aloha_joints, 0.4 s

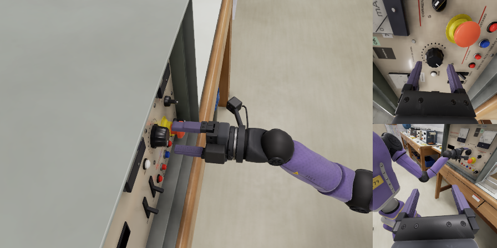R joints 60 35 -25 87 -47 88 -65, 359 -66 1134, -27 95 -12, 94 29 19, 68. L joints 44 3 38 100 -17 -41 78, 461 455 1085, 71 71 0, -5 5 -100, 52. Torso joints 355. Camera 101 651 1563, 59 -35 -73, -57 -82 -7
[0.761, 0.058, 0.666, 1.744, -0.305, -0.707, 1.368, 0.76, 1.054, 0.614, -0.435, 1.527, -0.824, 1.542, -1.126, 1.00, 0.355]

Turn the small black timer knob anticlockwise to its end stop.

[0.523, 0.232, 0.412, 1.908, -0.424, -0.872, 0.940, 0.76, 1.055, 0.613, -0.436, 1.524, -0.824, 1.542, -1.126, 1.00, 0.355]
